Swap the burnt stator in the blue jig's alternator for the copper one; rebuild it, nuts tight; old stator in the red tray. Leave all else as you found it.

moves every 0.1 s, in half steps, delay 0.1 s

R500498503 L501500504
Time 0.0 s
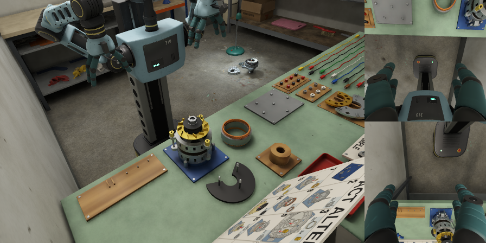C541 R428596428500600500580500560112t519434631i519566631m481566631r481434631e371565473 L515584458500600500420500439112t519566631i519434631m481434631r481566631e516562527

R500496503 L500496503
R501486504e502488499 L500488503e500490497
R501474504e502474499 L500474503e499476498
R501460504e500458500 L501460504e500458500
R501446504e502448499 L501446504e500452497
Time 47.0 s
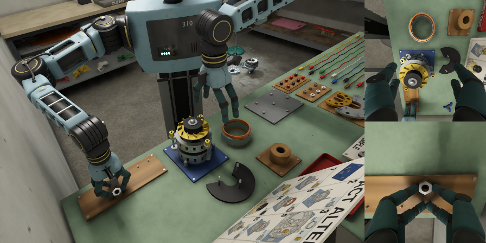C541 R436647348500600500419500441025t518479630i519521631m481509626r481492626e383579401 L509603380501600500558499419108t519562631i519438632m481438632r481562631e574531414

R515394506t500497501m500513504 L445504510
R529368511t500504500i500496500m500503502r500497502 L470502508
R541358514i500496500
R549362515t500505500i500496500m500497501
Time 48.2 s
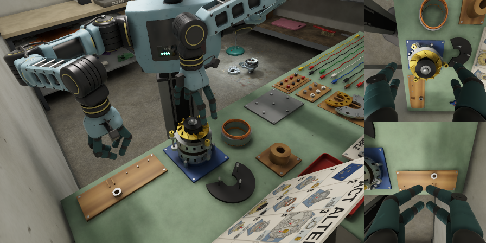C541 R446611351500600500419500441015t518484630i519514630m481515630r481485630e386568397 L500604381500600500559500419108t519562631i519438632m481438632r481562631e568531412

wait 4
R504500502 L502498503
hold
hold
R502498503 L502500503
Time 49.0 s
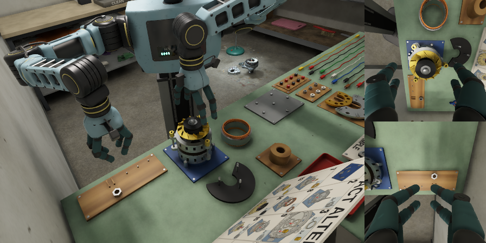C541 R446611350500600500419500441020t518482631i519518631m481518631r481482631e387568397 L500604382500600500559500419108t519562631i519438632m481438632r481562631e568531412

hold
hold
L495528496
L488554491
L486576491
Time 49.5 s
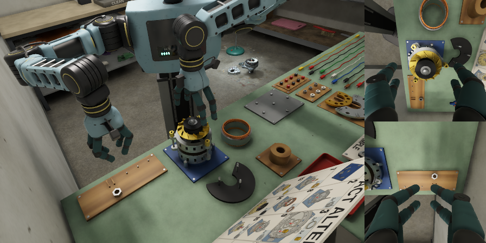C541 R446611351500600500419500441020t518482631i519518631m481518631r481482631e387568397 L499607381500600500559500419108t519562631i519438632m481438632r481562631e567532411

L488580491
L493570498
L498556501
L501536504
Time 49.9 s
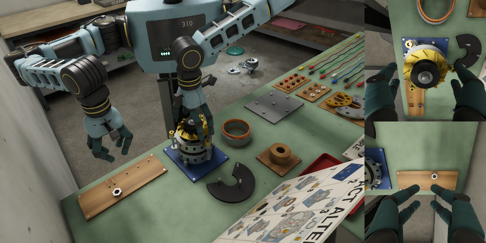C541 R446611350500600500419500441020t518482631i519518631m481518631r481482631e387568397 L498619380501600500559500419108t519562631i519438632m481438632r481562631e564537407

hold
hold
L501502502t500494500i500505500m500505500r500494500
Lt500488500i500511500m500511500r500488500
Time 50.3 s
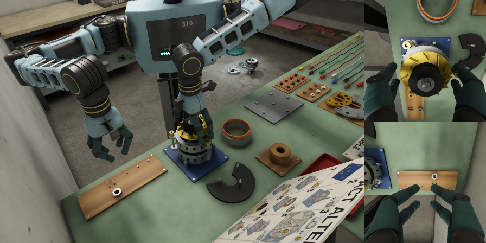C541 R446611351500600500419500441020t518482631i519518631m481518631r481482631e387568397 L498621380500600500559500419106t519561631i519439632m481439632r481561631e564537406

Lt500488500i500511500r500489500
Lt500499500i500500499m500500499r500499500
Lt500498501i500504501m500504501r500495501
Lt500493501i500511502m500512502r500488502
L502496503t500486500i500519501m500519501r500480500
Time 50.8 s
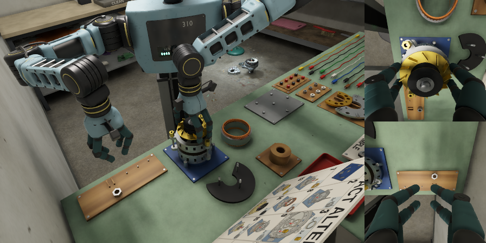C541 R446611351500600500419500441020t518482631i519518631m481518631r481482631e387568397 L498621380500600500559500419088t519552632i519447632m481447632r481552632e564538406

L502478503t500488500r500482500e500488507
L502458503
L501440502i500517500m500517500
L500432503
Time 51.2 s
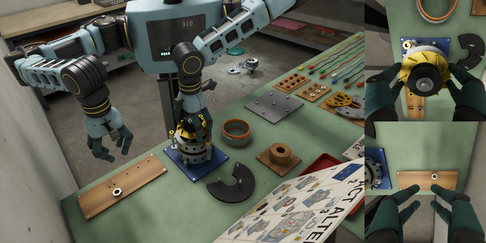C541 R446611350500600500419500441020t518482631i519518631m481518631r481482631e387568397 L498618380500600500559500419085t519550631i519449632m481449632r481550632e564535408

L500430503
L502436503
L501452502
L501470502
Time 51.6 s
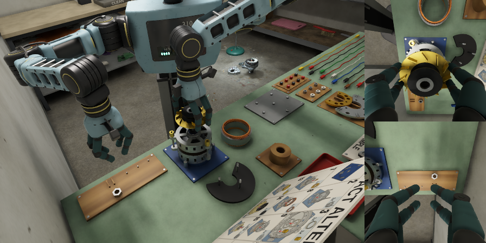C541 R446611351500600500419500441020t518482631i519518631m481518631r481482631e387568397 L498608380500600500559500419085t519550631i519449632m481449632r481550632e565532410

hold
hold
hold
hold
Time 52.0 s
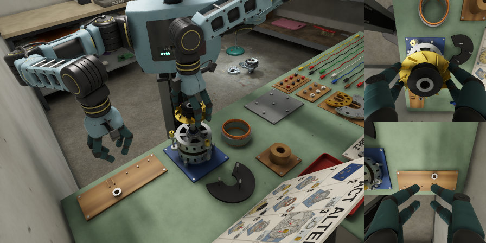C541 R446611351500600500419500441020t518482631i519518631m481518631r481482631e387568397 L498606380500600500559500419085t519550631i519449632m481449632r481550632e565532411

L534488499
L567484492
L599488487
L616498484
L623510483
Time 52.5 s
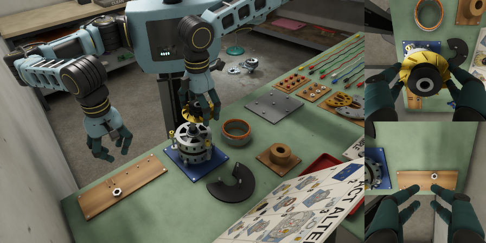C541 R446611351500600500419500441020t518482631i519518631m481518631r481482631e387568397 L508604378500600500559500419085t519550631i519449632m481449632r481550632e576533414

L626518484
L626522484e577526542
L626524484e571528544
L626526484e567530544
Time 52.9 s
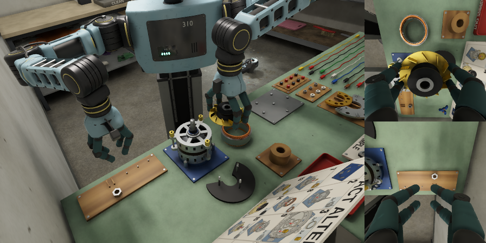C541 R446611351500600500419500441020t518482631i519518631m481518631r481482631e387568397 L527607375499600500559500419085t519550631i519449632m481449632r481550632e589537421

R505498506500502500500 L626528484e561534544
R524496525500514500500 L623530483e557540542
R548494546500530500500e513492490 L617538486e555554536
R578492572500548500500 L603552486
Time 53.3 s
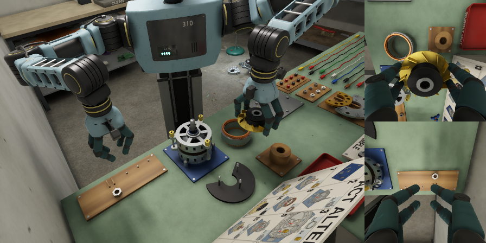C541 R448611352500600500417500444020t518482631i519518631m481518631r481482631e387568397 L547612372499600500559500419085t519550631i519449632m481449632r481550632e599543429

R597490590500560500500 L585570490
R609490600500568500500 L567584492e525558506
R612490603502572499500 L549592495
R608490598502570499500 L532588496
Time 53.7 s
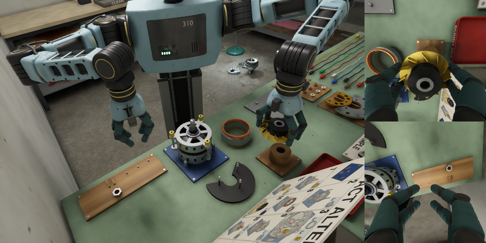C541 R463609365499600500404499473020t518482631i519518631m481518631r481482631e394566392 L561624370500600500559501419085t519550631i519449632m481449632r481550632e604552431

R599490590502564499500 L520582500
R581490576502552499500 L510566500
R563492560502540499500 L502554503t500492501i500513501m500513501r500488501
R540496540502526499500 L498534501t500497500i500504500m500504500r500496500e498520491
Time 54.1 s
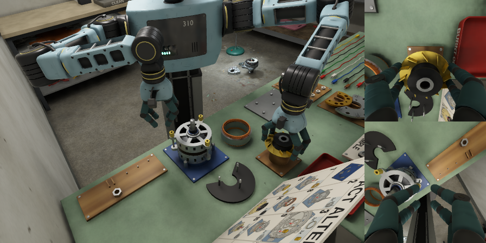C541 R479608379500600500400500507020t518482631i519518631m481518631r481482631e404564387 L564637369500600500559500419085t519550631i519449632m481449632r481550632e605557430

R520498523 Lt500501500i500499500m500499500r500501500
Lt500503500i500497500m500497500r500503500
R501498504499502498500 Lt500505500i500495500m500495500r500505500
Lt500512500i500489500m500489500r500512500
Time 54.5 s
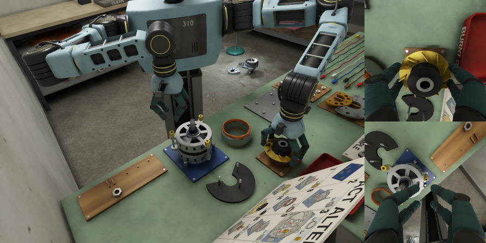C541 R482607383500600500401500515020t518482631i519518631m481518631r481482631e407564386 L564640369500600500559500419090t519552631i519446631m481446631r481553632e605559429

L498494501i500492500m500492500r500509500
R498500501500500500500 L500470503t500506500
L500438503
L498410507
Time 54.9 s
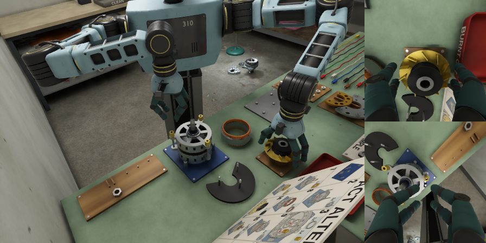C541 R483607382500600500401500515020t518482631i519518631m481518631r481482631e407564386 L564638369500600500559500419110t519563631i519437631m481437631r481562632e605558430

L493390510
L484376522
L478368530
L474370535e499460521
